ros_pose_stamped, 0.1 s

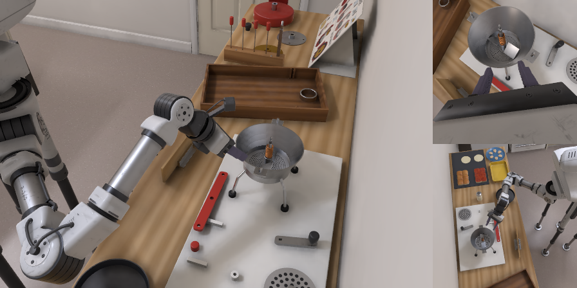R 740 162 1019, 49 45 -75, 73 -67 7, 54. Base. Camera 914 -488 1671, -24 69 -69, 94 33 0
pose: {position: {x: 0.7404, y: 0.1618, z: 1.0194}, orientation: {x: -0.851, y: -0.388, z: -0.335, w: 0.110}}
gripper: {position: 0.0543}
base: {forward: 0.0000, left: 0.0000, turn_left: 0.000}

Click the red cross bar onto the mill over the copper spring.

pose: {position: {x: 0.7242, y: 0.1449, z: 1.0009}, orientation: {x: -0.830, y: -0.456, z: -0.296, w: 0.121}}
base: {forward: -0.0001, left: 0.0002, turn_left: 0.000}
